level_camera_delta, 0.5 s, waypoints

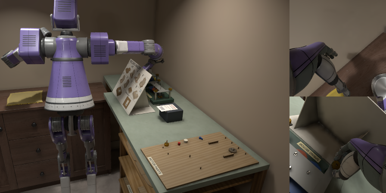R 32 616 1756, 0 100 1, -84 0 -54, 25, tips 14 27 124, 24 68 125, 6 67 124, -10 41 60. L -704 480 1837, 0 100 0, 19 0 -98, 96, tips 15 12 123, 21 -106 124, 4 -106 125, -13 -107 122. Base. Camera 725, 2 39 92, 100 -4 0

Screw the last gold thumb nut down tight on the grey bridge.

R500501500500466499481t502508499i499495499m500498501r500499505 L500500500500500500500
